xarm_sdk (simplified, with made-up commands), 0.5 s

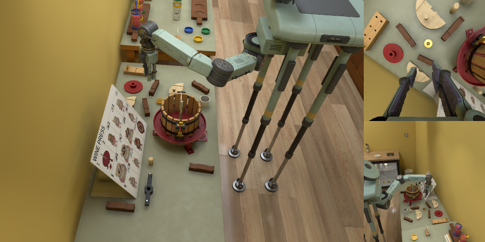R 751 112 215, 1 0 -100, -64 77 -1, 36. Base. Camera 623 1274 1180, -3 -67 -74, -100 -2 6
arm.set_servo_cartesian([750.9, 112.1, 214.9, -179.5, 0.3, -140.2])
arm.set_gripper_position(255)
base.move(0.0, 0.0, 0.0)

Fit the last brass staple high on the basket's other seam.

arm.set_servo_cartesian([808.9, 2.3, 173.2, -179.3, 2.4, -158.0])
base.move(-0.2, 0.1, 0.0)
